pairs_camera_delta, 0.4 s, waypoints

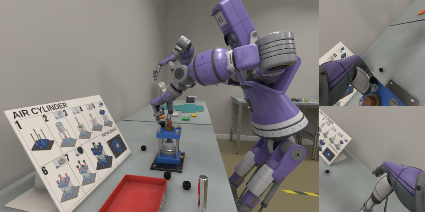R 35 -161 1094, 0 99 16, -100 -1 2, 96, tips 15 -12 123, 21 106 124, 4 106 125, -13 107 122. L 14 68 800, 0 99 15, 84 8 -53, 9, tips 15 -30 124, 15 -63 125, 7 -45 63, -10 -42 56. Base. Camera 350, 0 -99 -16

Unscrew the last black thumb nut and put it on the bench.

R: position x=+0 y=+0 z=+0 rotation rx=+0.0 ry=+0.0 rz=+0.1 | L: position x=-1 y=-1 z=+0 rotation rx=+0.2 ry=-37.6 rz=-6.0 grip=-9 thumb thumb_x=+1 thumb_y=-8 thumb_z=-2 index index_x=+2 index_y=+11 index_z=-3 middle middle_x=+0 middle_y=+0 middle_z=+1 ring ring_x=+0 ring_y=+0 ring_z=+0 | base forward=+0 left=+0 turn_left=+0.0
